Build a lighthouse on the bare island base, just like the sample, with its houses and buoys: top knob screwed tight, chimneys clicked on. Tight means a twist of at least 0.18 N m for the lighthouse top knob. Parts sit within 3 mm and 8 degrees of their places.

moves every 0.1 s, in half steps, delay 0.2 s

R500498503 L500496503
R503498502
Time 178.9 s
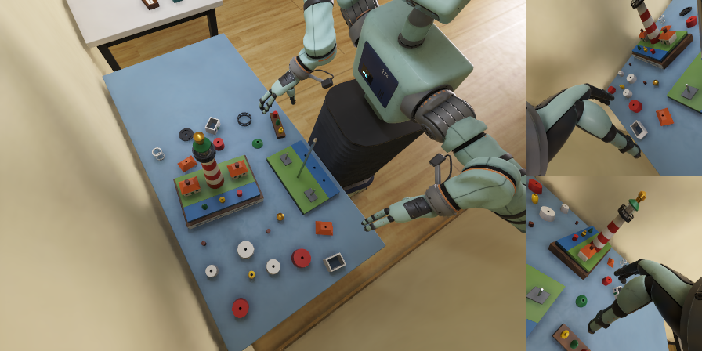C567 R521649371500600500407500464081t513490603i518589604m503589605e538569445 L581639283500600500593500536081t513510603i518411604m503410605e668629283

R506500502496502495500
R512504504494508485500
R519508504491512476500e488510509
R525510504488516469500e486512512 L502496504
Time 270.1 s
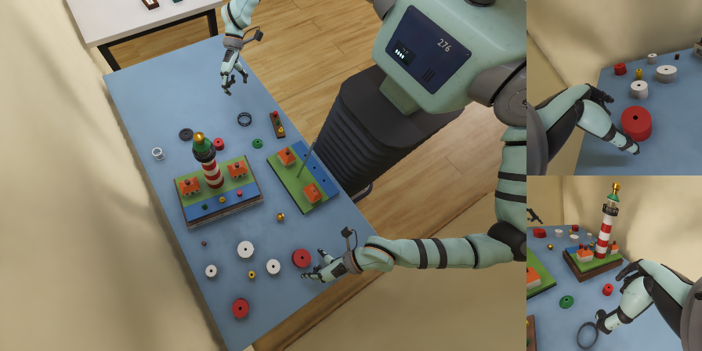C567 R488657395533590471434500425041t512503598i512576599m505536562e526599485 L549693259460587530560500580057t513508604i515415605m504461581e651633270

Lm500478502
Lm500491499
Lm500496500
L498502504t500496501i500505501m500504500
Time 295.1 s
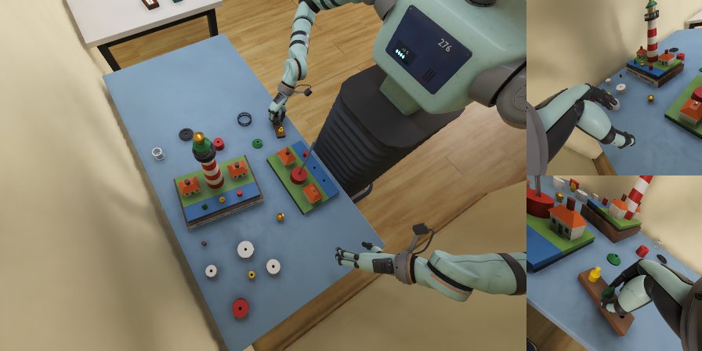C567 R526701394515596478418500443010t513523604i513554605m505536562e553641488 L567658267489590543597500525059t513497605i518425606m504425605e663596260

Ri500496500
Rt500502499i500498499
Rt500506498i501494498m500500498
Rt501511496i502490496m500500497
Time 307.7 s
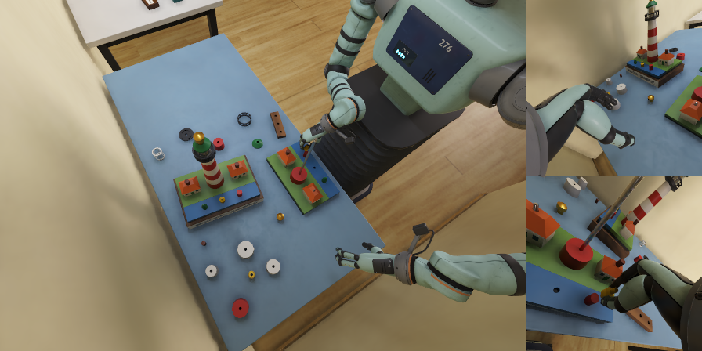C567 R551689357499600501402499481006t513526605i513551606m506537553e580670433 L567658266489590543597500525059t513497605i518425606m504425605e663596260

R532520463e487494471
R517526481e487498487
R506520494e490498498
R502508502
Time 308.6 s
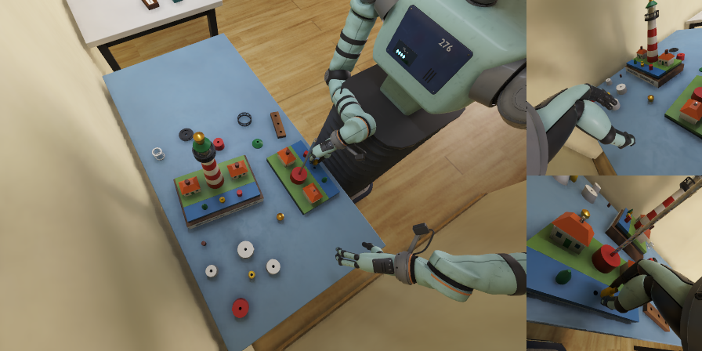C567 R559695347499600500402499481006t513526605i513551606m506537553e580669424 L567658267489590543597500525059t513497605i518425606m504425605e663596260

hold
R502502494500500502500
R505504486e487496481
R503504488e483496485
R500504496e484498493
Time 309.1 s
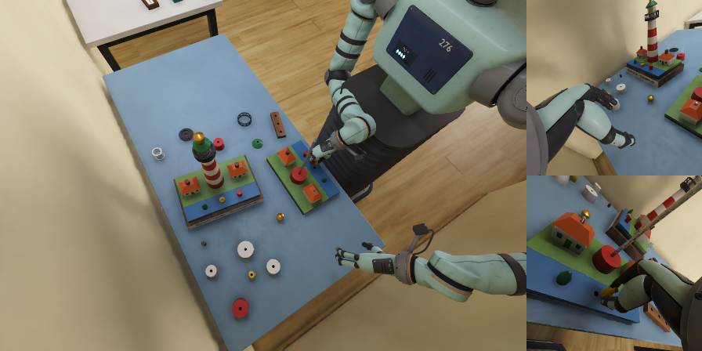C567 R559696346498600501402498481006t513526605i513551606m506537553e580669424 L567658267489590543597500525059t513497605i518425606m504425605e663596260

R500506502e488498499
R500510504e492500500
Re496500500
hold
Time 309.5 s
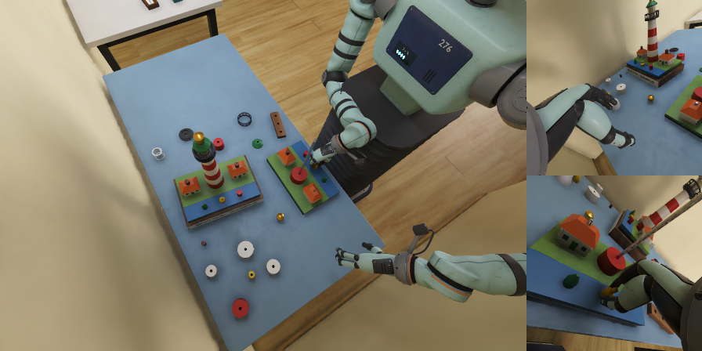C567 R559697344498600501402498481006t513526605i513551606m506537553e576668422 L567658266489590543597500525059t513497605i518425606m504425605e663596260

hold
R500504502
R500508500
hold
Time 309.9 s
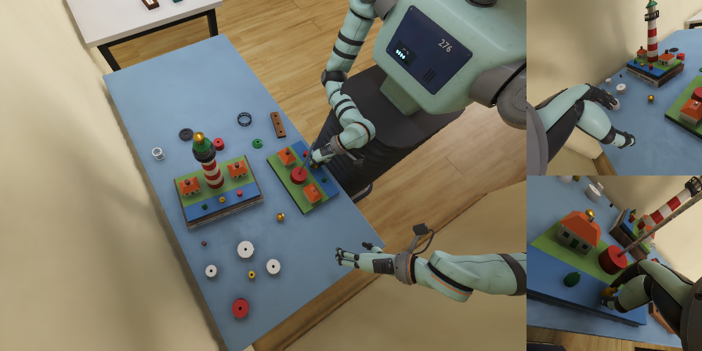C567 R559698344498600501402498481006t513526605i513551606m506537553e576668422 L567658266489590543597500525059t513497605i518425606m504425605e663596260

R500502502
hold
hold
Rt500507498i501494498
R502500502t501500500i500500501
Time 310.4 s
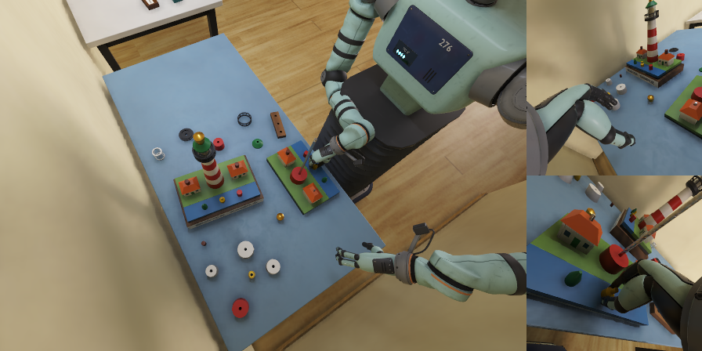C567 R559699344498600500402498481006t513526605i513551605m506537553e576668422 L567658267489590543597500525059t513497605i518425606m504425605e663596260

Rt500499500i500501500
R500500502t500498500i500501500
R500500502t500498500i500502499
Rt500497500i500503500
Rt500491500i500511500m500500502
R500496502t500490500i500509500m500499506 L498498504498498500500t500501500i500499500m500499500
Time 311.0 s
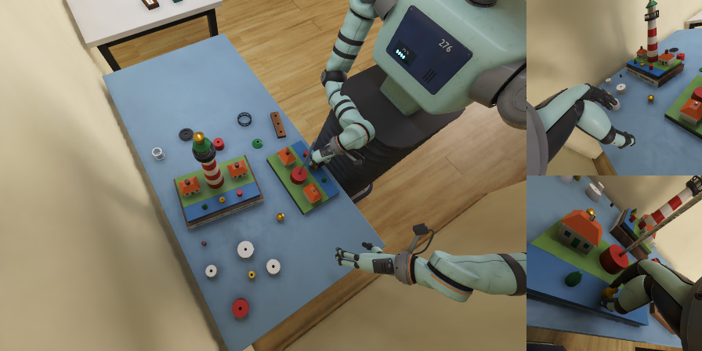C567 R559699344498600500402498481009t513523604i513553605m506537553e576668422 L567658266489590543597500525059t513497605i518425606m504425605e663596260

R500484504t500489500i500508500m499500505 L486504503500492500500
R500466508t500496500i500502500m499500505 L472510503502484502500t500501500i500499500m500499500
R500454510t500501500m500500504e504498494 L458518502504476502500m500499500
R495448512i500501500e492498494 L446524504506472502500t500502500i500498500m500499500
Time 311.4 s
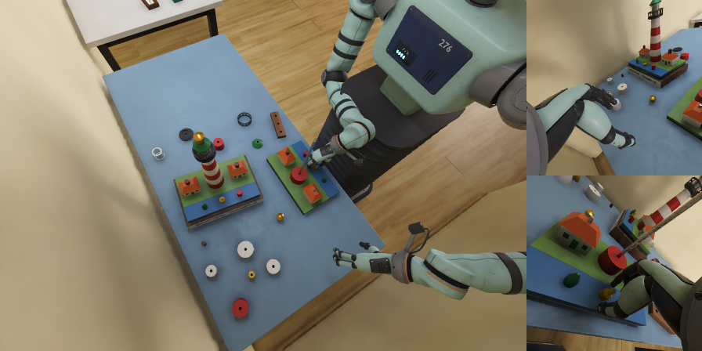C567 R559696345498600500402498481024t513513604i513563606m505537559e577669422 L563659266486590542595500531061t512497605i518424606m504424605e661597260

R477448523496494500500m500500502e477500513 L442524505504470502500m500499500
R454450540492488498500t500499500i500502500e460500538 L444524505504470504500m500498500
R436454551488484497500e439494561 L442524505504468504500
R425462559488480497500t500498500i500502500e420486578 L440528505504466504500t500501500i500499500m500498500
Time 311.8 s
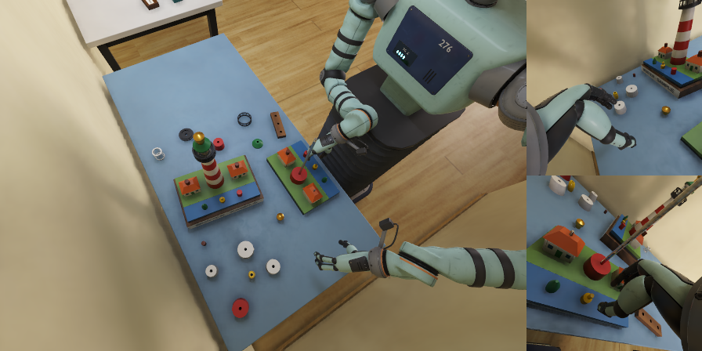C567 R554685349499600497403499477022t513515604i513564606m505537562e572668426 L551666267475587542586500551064t512499605i518422606m504423605e652603259

R423466559488478495500t500498500i500502500e414476586 L436530505504464506500
R421468556486480493500t500498500i500502500e418464590 L434532503504462506500t500502500i500498500m500499500
R419466558486480493500t500497500i500503500e421448599 L434530503502462506500m500499500
R419464560486478493500i500502500e427434605 L436530505502464506500t500502500i500498500m500498500
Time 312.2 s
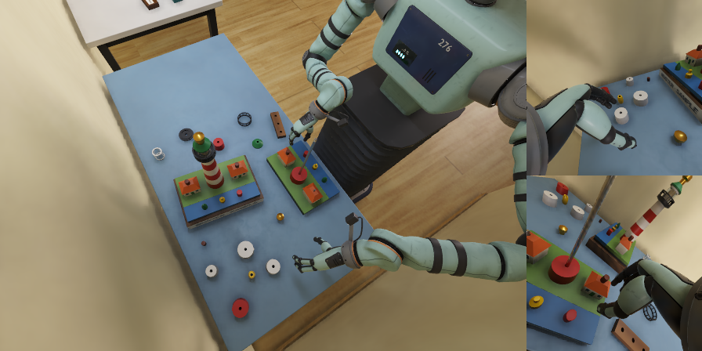C567 R539678360503599489407499463025t513513604i513565606m505537562e559665440 L538672267464585539573499569066t512500605i518421606m504421605e644614261

R417464562486478493500t500496500i500503500 L436530505502464506500
R417466562486478491500t500498500 L434532505502462506500t500502500i500499500m500498500
R417466562486478491500t500496500i500504500 L434532505502462508500m500499500
R417464560486478491500t500498500i500502500 L436532505502464508500i500499500m500499500
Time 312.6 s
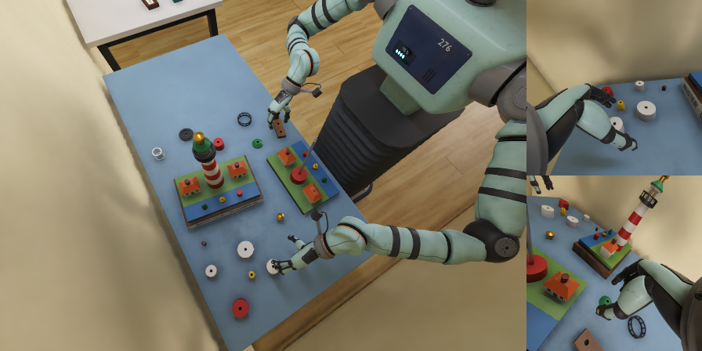C567 R521671373511597480414499448030t513510604i513568606m505537562e543652463 L523679267452582530552500586071t512502605i518419606m504419605e632629269

R417464560486478489500t500496500i500504500 L444538503502466506500
R417464558488478489500e484436541 L454542502500472506500
R424466553488480491500t500496500i500504500e487454523 L474540503498482504500
R434468547490482492500t500497500e488470509 L492532502
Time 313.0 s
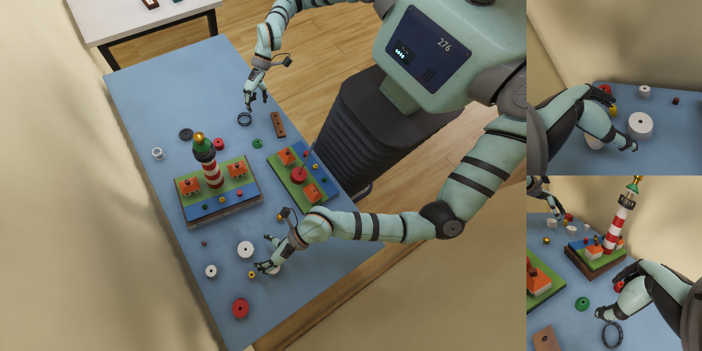C567 R502664386523594474425500434035t513507604i513572606m505537562e537634480 L509687267442579518528499596073t512504605i518418606m504418605e616639282

R452474534492486494500e488482499 L500518500
R471482521494490496500
R487492511
hold
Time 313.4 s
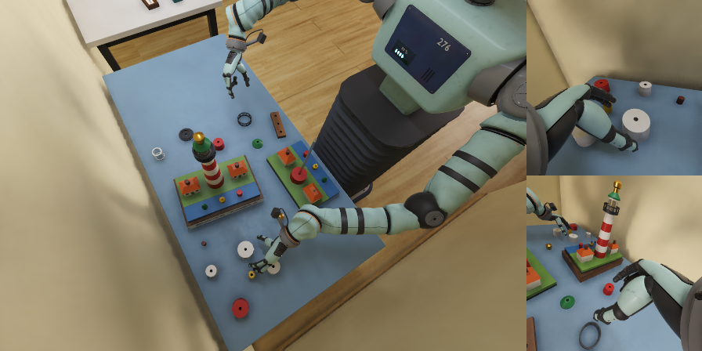C567 R489658395532590471433500426040t512504605i513575606m505537562e534626483 L506694267440579514523501597073t512504605i518418606m504418605e610642288

hold
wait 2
R504496498
R506496496 L504496498
R506498496
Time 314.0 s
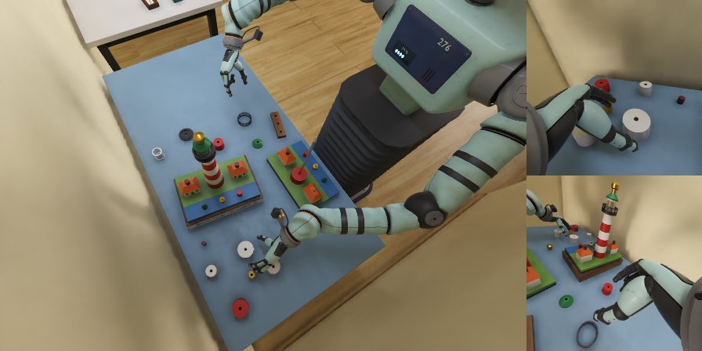C567 R487658396533590471434500425040t512503605i513575606m505537562e534625483 L506694267440579514523501597073t512504605i518418606m504418605e610642288

hold
hold
hold
hold
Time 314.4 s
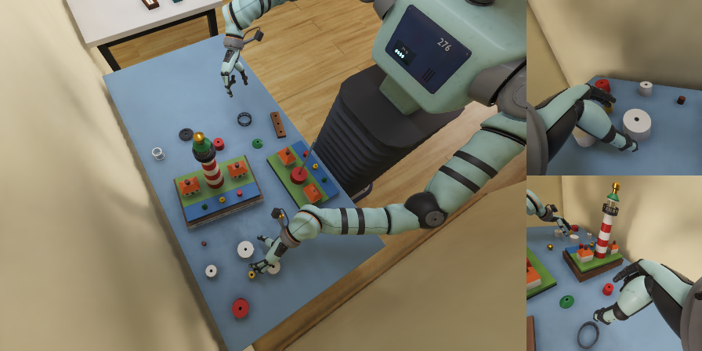C567 R488658395533590471434500425040t512503605i513575606m505537562e534625483 L506693267440579514523501597073t512504605i518418606m504418605e611642288

hold
L492506502i500499500
L482518505t501494501i500503501m500502500
L474526509502498500500t500499500i500501500
L472528509t500497500i500503500m500504500
R502496500 L478522507500500500500t500499499
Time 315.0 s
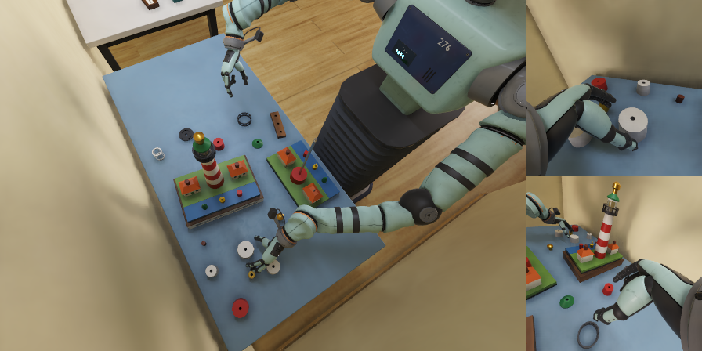C567 R488658395533590471434500425040t512503605i513575606m505537562e534625483 L502697268440579514523500597069t513501605i518419606m504419605e604641293

L486514505t500495499i500504499m500505500
L496506504t500491499i500509499m500510500
L502502502t500495500i500510500m500505500
Lt500495500i500505500m500505500
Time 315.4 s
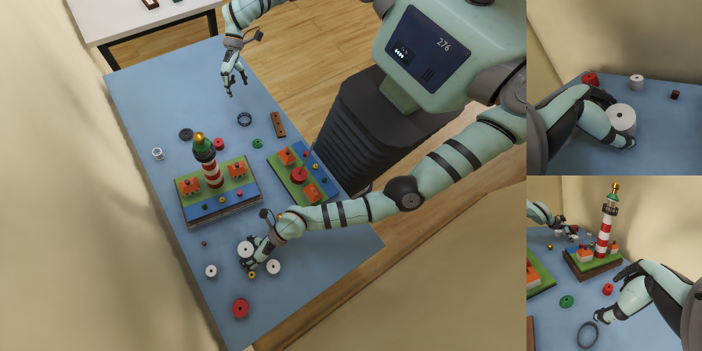C567 R488658395533590471434500425040t512503605i513575606m505537562e534625483 L498702269440579514523500597061t513497604i518423606m504424605e598639298

Lt500496500i500502500m500501500
Lt501487499i500506499m500505499
Lt500496500i500505500m500505500
Lt500501500i500499500m500502500
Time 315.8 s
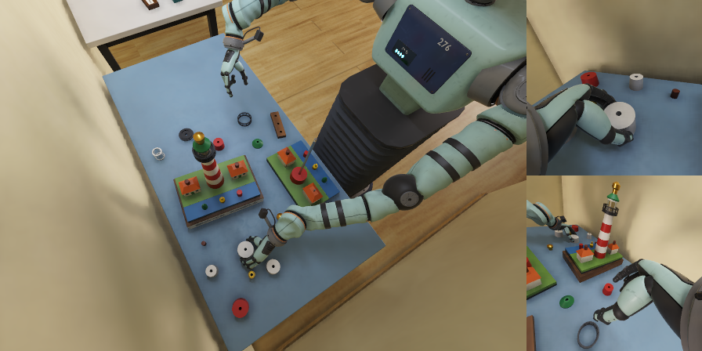C567 R488658395533590471434500425040t512503605i513575606m505537562e534625483 L498702269440579514523500597048t513491604i518431605m504430605e597639299

Lt500490499i500507499m500503499
Lt501477496i499513498m500506499
Lt502469493i499519497m500509498
hold
Lt503471492i500520496m500511498
L504486500
L502466500
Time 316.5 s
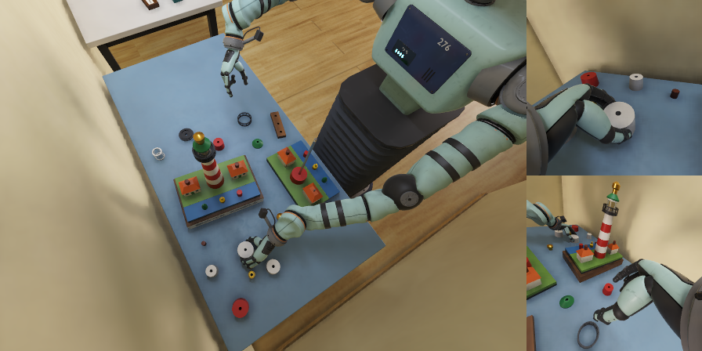C567 R488658395533590471434500425040t512503605i513575606m505537562e534625483 L498702269440579514523500597044t513488604i517432605m503432605e597639299

L506440502500502500500e528496461
L516416511500506500500e542494446
L527408523500514500500e555496442
L540412538500524500500e561494443
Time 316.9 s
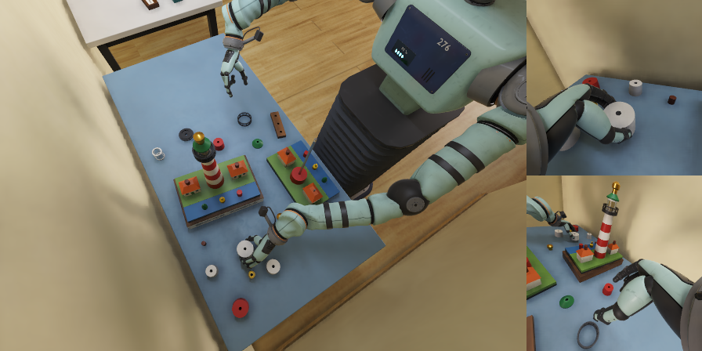C567 R488658395533590471434500425040t512503605i513575606m505537562e534625483 L498695270440579514523500597043t513488604i518432605m503432605e601639294

L550420548502532500500e563488445
L554424554502534500500e560480449
L555426557502534500500e554474452
L556428557502536500500e548468454
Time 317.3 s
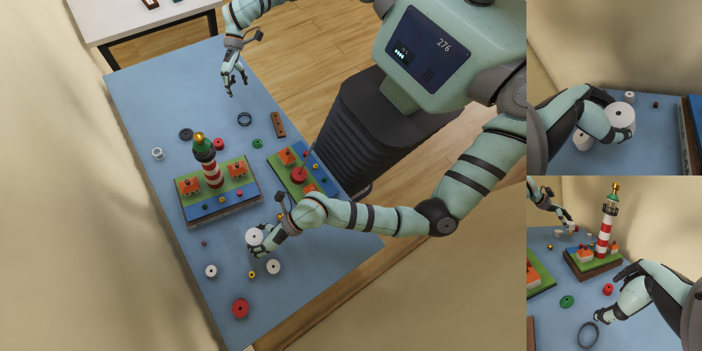C567 R488658395533590471434500425040t512503605i513575606m505537562e534625483 L506677278443579523538500592043t513488604i518432605m503432605e614638282

L556428555502536500500e542462458
L556426555500536500500e538456462
L555424557500536498500
L555426557502534498500
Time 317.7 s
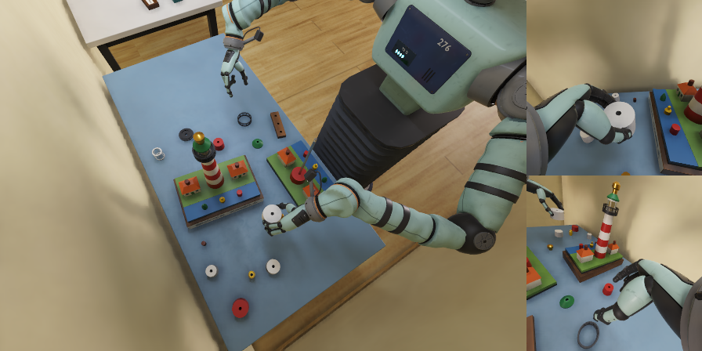C567 R488658395533590471434500425040t512503605i513575606m505537562e534626483 L518661290451579537560500580043t513488604i518432605m503432605e626632272

L556426555502534500500
L553424556502536500500
L553426556502536498500
L553426556502536498500
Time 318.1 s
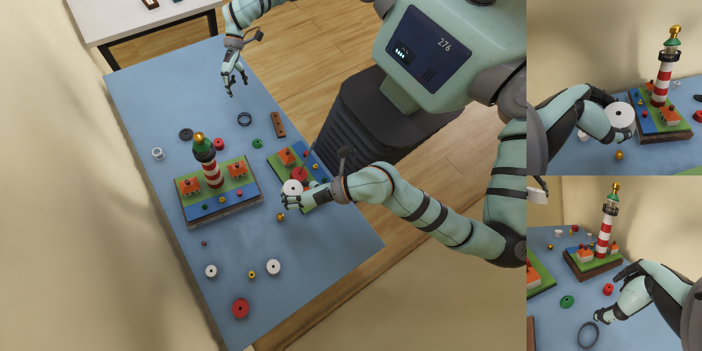C567 R488658395533590471434500425040t512503605i513575606m505537562e534625483 L530645303462579548578501562043t513488604i518432605m503432605e633621265

L551430556502534500500
L547442556502532500500
L534468548502524500500
L514498535500514500500
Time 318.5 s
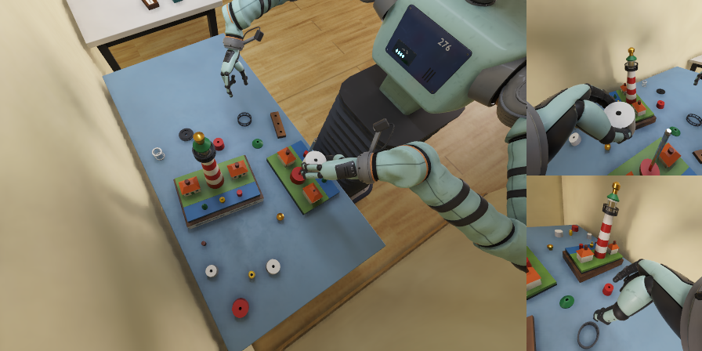C567 R488658395533590471434500425040t512503605i513575606m505537562e534625483 L542630316475579556592500540043t513488604i518432605m503432605e636610261

L505510520
L502506508
hold
L502496500502500500500
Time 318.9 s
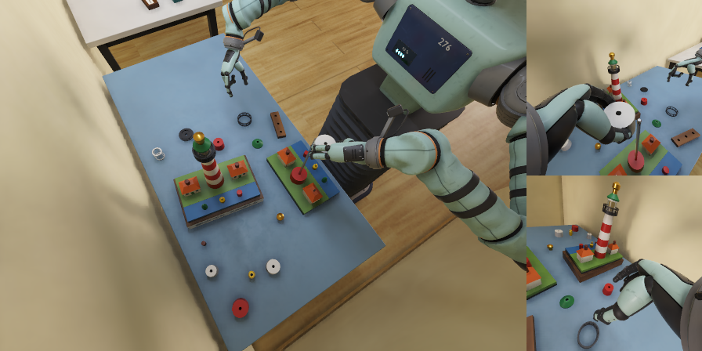C567 R488658395533590471434500425040t512503605i513575606m505537562e534625483 L546628324482579558596500529043t513488604i518432605m503432605e635609261

hold
hold
hold
hold
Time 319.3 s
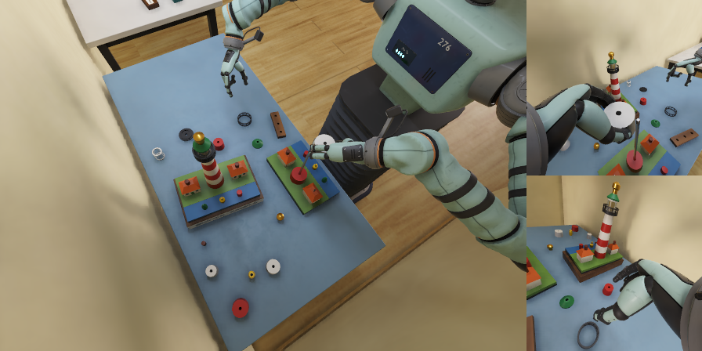C567 R488658395533590471434500425040t512503605i513575606m505537562e534625483 L546628324482579559596500529043t513488604i518432605m503432605e635609261

L499498514
L497500528
L492500534
L492500536
L495500528
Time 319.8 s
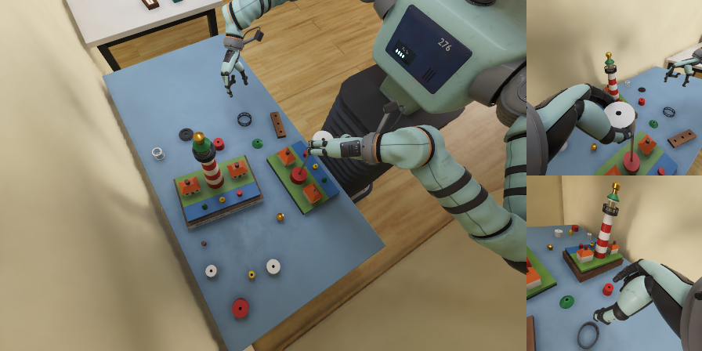C567 R488658395533590471434500425040t512503605i513575606m505537562e534625483 L545629328482579559596500529043t513488604i518432605m503432605e632610262

L499502518
L502502508
L504504502
L504506498
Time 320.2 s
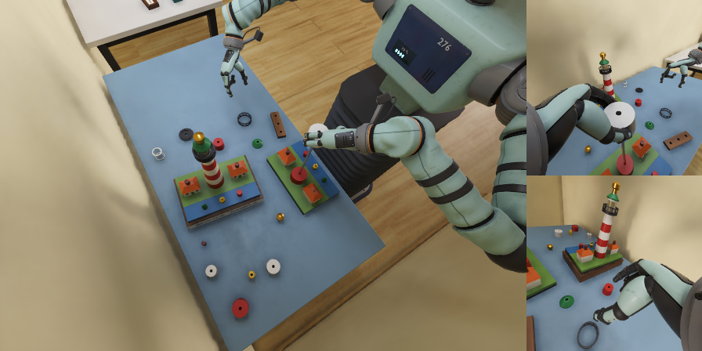C567 R488658395533590471434500425040t512503605i513575606m505537562e534625483 L543630333482579559596500529043t513488604i518432605m503432605e626612263

L502508500
L502504500
hold
hold
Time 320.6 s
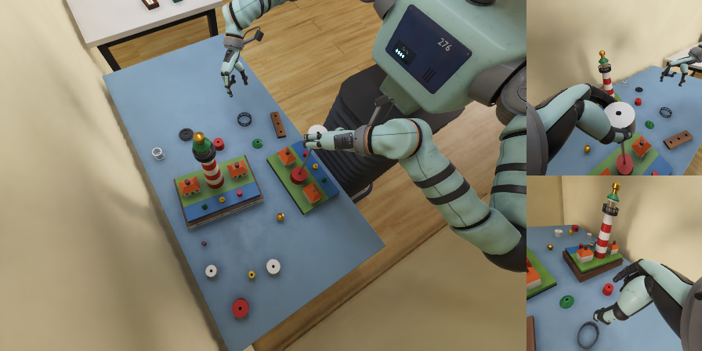C567 R488658395533590471434500425040t512503605i513575606m505537562e534625483 L543632334482579559596500529043t513488604i518432605m503432605e627614264

L504506500
L504518500
L502524500
L502532500
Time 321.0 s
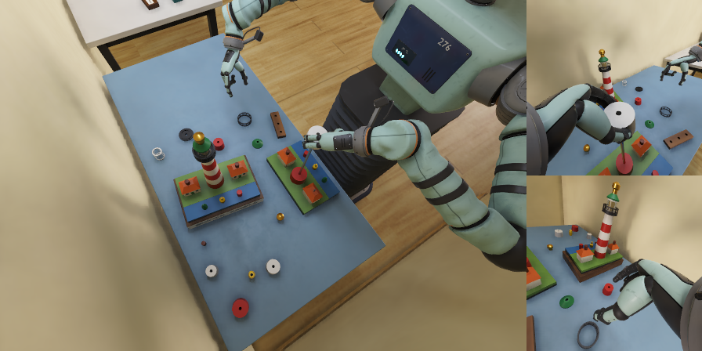C567 R488658395533590471434500425040t512503605i513575606m505537562e534625483 L544633334482579559596500529043t513488604i518432605m503432605e627614264

L502550498
L502566498
L504574500
L504578500
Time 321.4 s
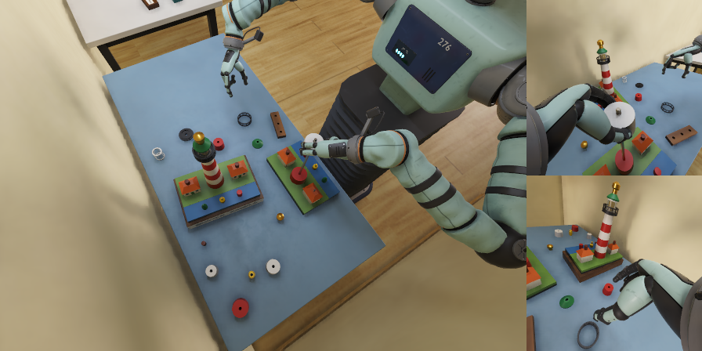C567 R488658395533590471434500425040t512503605i513575606m505537562e534625483 L543643333482579559596500529043t513488604i518433605m503432605e629620265

L504576500
L504576500
L502576500
L502576500
